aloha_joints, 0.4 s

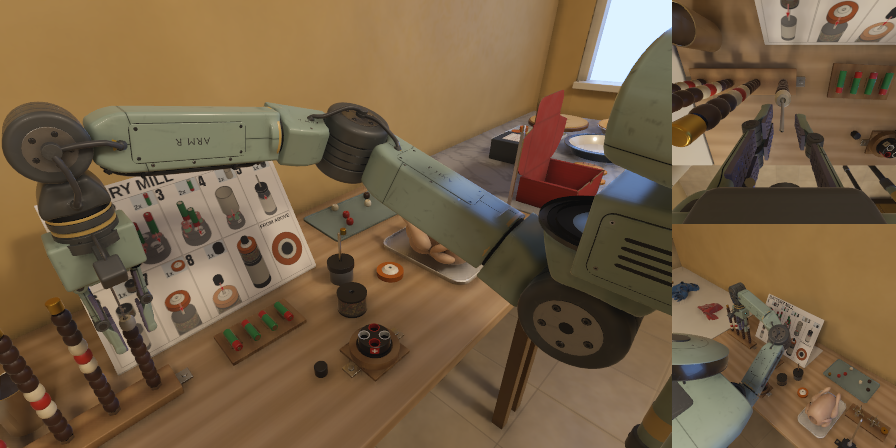R joints -4 111 -82 80 -70 101 -93, 609 404 165, 0 0 -100, 1 -100 0, 28. Torso joints 578. Base. Camera 153 421 510, 67 -55 -50, -65 -75 -5
[-0.061, 1.942, -1.434, 1.398, -1.225, 1.760, -1.630, 0.23, 0.578, 0.000, 0.000, 0.000]

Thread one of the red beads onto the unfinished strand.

[0.120, 1.951, -1.338, 1.709, -1.154, 1.734, -1.479, 0.23, 0.578, 0.000, 0.000, 0.000]
